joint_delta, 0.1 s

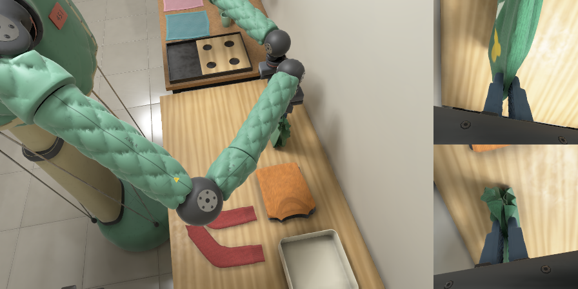R joints 48 33 -62 94 55 -93 -39, 782 -138 211, 0 0 -100, -100 0 0, 8. L joints 63 25 -83 90 65 -84 -26, 781 5 215, 1 0 -100, -100 0 -1, 9. Torso joints 930. Base. Camera 486 -799 1073, 3 56 -83, 99 -16 -6

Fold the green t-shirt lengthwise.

R500501501500501500499499 L500499500498500499500498 B500500500
